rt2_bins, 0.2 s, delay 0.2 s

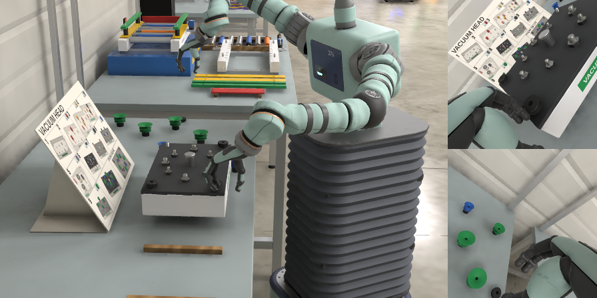R 471 -287 219, 0 -1 -100, 64 -77 0, 38, tips 12 14 104, 20 64 106, 6 65 105. L 628 437 126, 0 -1 -100, -80 60 0, 38, tips 13 -12 105, 19 -60 104, 5 -66 105. Base. Camera 1135 1681 750, -35 -86 -37, -93 37 0

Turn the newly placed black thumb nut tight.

0 128 127 128 128 128 128 135 128 128 128 128 128 128 128 128 128 125 117 127 128 128 128 111 128 128 128 128 126 128 128 128 128 128 128 128
